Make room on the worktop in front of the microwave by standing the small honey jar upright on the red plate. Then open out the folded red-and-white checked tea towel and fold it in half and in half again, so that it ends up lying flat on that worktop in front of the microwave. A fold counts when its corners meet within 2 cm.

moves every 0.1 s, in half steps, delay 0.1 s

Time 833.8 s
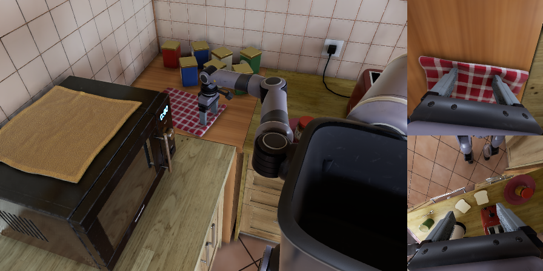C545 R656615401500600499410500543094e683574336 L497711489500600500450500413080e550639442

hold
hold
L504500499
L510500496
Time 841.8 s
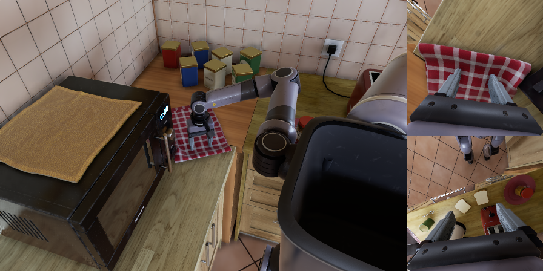C545 R656615401500600499410500543094e683573336 L489708446500600501404500471050e559631440

L503464557503490500500
L504472577506486500500
L505480589507482502500
L506488597507482502500e487500504
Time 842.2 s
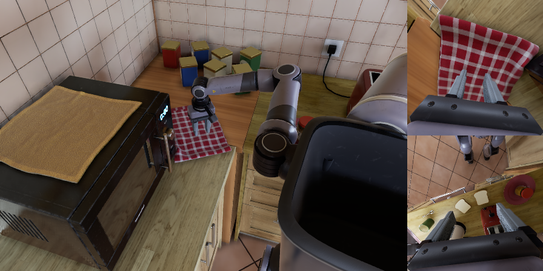C545 R656615401500600499410500543094e683573336 L490701465499600504408500460038e558630440

L506496599508480500500e483504505
L506506599510480502500e475516509
L506514599510480502500e471526510
L506522594508482500500e467526508
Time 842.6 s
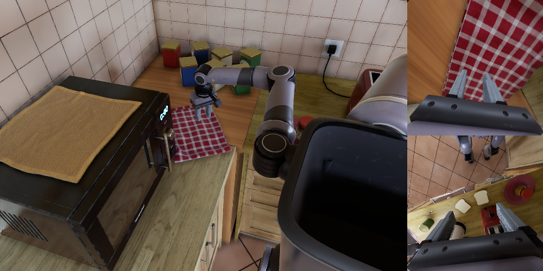C545 R656615401500600499410500543094e683574336 L491702484497600509414502448038e553633441

L506528584507484502500
L503530570507488502500
L504530555506492500500
L502526538
